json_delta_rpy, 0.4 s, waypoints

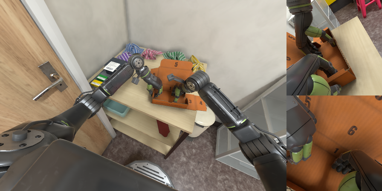R 519 -5 826, -21 14 -97, 97 18 -19, 54, tips 15 12 124, 21 81 125, 4 81 125, -13 83 122, -27 84 109. L 500 112 827, -4 0 -100, -18 98 1, 3, tips 16 -37 123, 23 -56 123, 9 -55 123, -10 -44 57, -22 -42 51. Base. Camera 91 27 1334, 59 22 -78, 35 -94 0

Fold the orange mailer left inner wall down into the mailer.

{"right": {"position": {"x": -1.9, "y": -0.9, "z": -8.3}, "rotation": {"roll": 0.0, "pitch": 1.3, "yaw": 0.0}, "grip": 0.61, "thumb": {"thumb_x": 0.1, "thumb_y": -0.2, "thumb_z": 0.0}, "index": {"index_x": 0.0, "index_y": 0.2, "index_z": 0.0}, "middle": {"middle_x": 0.0, "middle_y": 9.5, "middle_z": 2.0}, "ring": {"ring_x": -0.5, "ring_y": -0.5, "ring_z": 0.0}, "little": {"little_x": -0.1, "little_y": 0.0, "little_z": 0.0}}, "left": {"position": {"x": -0.7, "y": -0.3, "z": -7.0}, "rotation": {"roll": 2.5, "pitch": 1.0, "yaw": 0.6}, "grip": 0.00, "thumb": {"thumb_x": 3.5, "thumb_y": -21.0, "thumb_z": -8.0}, "index": {"index_x": -1.0, "index_y": 0.0, "index_z": 0.0}, "middle": {"middle_x": -3.9, "middle_y": 8.9, "middle_z": -4.5}, "ring": {"ring_x": 0.1, "ring_y": 1.1, "ring_z": -0.5}, "little": {"little_x": 0.7, "little_y": -0.1, "little_z": 0.4}}, "base": {"forward": 0.0, "left": -0.1, "turn_left": 0.0}}
